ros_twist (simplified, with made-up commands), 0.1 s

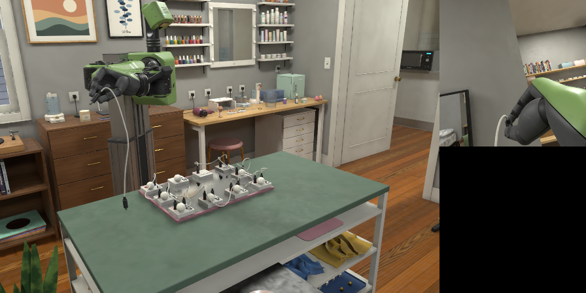R 310 -811 1292, 4 -92 -40, -74 -29 60, 1, tips 14 35 124, 16 57 126, 7 45 66, -10 42 58. Base. Camera 843 -1531 1415, -29 91 -29, 96 29 -2

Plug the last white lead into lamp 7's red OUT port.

twist: {linear: {x: 0.007, y: 0.003, z: -0.003}, angular: {x: -0.29, y: -0.52, z: 0.01}}
gripper: {position: 0.000}
thumb: {thumb_x: 0.000, thumb_y: 0.000, thumb_z: 0.000}
index: {index_x: 0.000, index_y: 0.000, index_z: 0.000}
middle: {middle_x: 0.000, middle_y: 0.000, middle_z: 0.000}
ring: {ring_x: 0.000, ring_y: 0.000, ring_z: 0.000}
cmd_vel: {linear: {x: 0.000, y: 0.000}, angular: {z: 0.00}}
